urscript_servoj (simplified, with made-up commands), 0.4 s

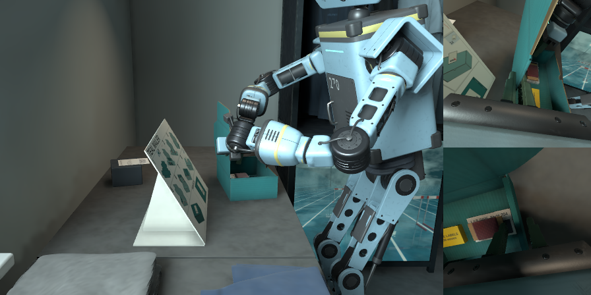R joints 72 38 -87 108 50 -77 69, 434 -153 72, 21 3 -98, 8 -100 -1, 36. L joints 52 34 -48 89 100 -57 -63, 492 69 164, 7 -88 -48, -100 -8 0, 6. Torso joints 489. Base. Camera 640 1404 540, -9 -96 -26, -100 9 1
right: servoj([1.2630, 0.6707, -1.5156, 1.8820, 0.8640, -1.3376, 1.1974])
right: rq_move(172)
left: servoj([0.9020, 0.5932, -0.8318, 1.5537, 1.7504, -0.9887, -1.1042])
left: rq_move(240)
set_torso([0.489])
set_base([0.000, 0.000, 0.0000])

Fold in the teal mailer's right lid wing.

right: servoj([1.3353, 0.9139, -1.5093, 2.0642, 0.8764, -1.1344, 0.8697])
right: rq_move(117)
left: servoj([0.9017, 0.5944, -0.8304, 1.5566, 1.7500, -0.9863, -1.1023])
left: rq_move(254)
set_base([0.000, 0.000, -0.0001])
